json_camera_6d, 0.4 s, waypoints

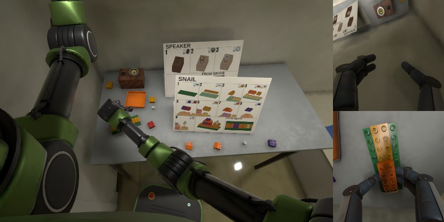R -238 67 859, 1 55 84, 32 79 -52, 25, tips 0 -22 144, 12 19 145, -12 21 146. L -302 -498 558, 23 9 97, -93 -28 25, 56, tips 0 37 146, 12 -36 147, -12 -36 147. Base. Head 12 59. Camera 1561, 0 -51 -86
{"right": {"position": [-0.238, 0.067, 0.859], "rotation": [0.948, -0.274, 0.163, 0.319, 0.790, -0.524], "gripper": 0.025, "thumb": [0.000, -0.022, 0.144], "index": [0.012, 0.019, 0.145], "middle": [-0.012, 0.021, 0.146]}, "left": {"position": [-0.302, -0.498, 0.558], "rotation": [-0.298, 0.954, -0.021, -0.926, -0.283, 0.249], "gripper": 0.056, "thumb": [0.000, 0.037, 0.146], "index": [0.012, -0.036, 0.147], "middle": [-0.012, -0.036, 0.147]}, "base": [0.000, 0.000, 0.000], "head": [0.208, 1.030]}

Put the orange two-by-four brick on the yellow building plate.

{"right": {"position": [-0.237, 0.075, 0.871], "rotation": [0.948, -0.275, 0.161, 0.318, 0.781, -0.538], "gripper": 0.011, "thumb": [0.000, 0.011, 0.127], "index": [0.012, -0.005, 0.136], "middle": [-0.012, -0.005, 0.136]}, "left": {"position": [-0.303, -0.500, 0.560], "rotation": [-0.297, 0.955, -0.022, -0.926, -0.283, 0.250], "gripper": 0.056, "thumb": [0.000, 0.037, 0.146], "index": [0.012, -0.036, 0.147], "middle": [-0.012, -0.036, 0.147]}, "base": [-0.001, 0.000, 0.000], "head": [0.207, 1.030]}
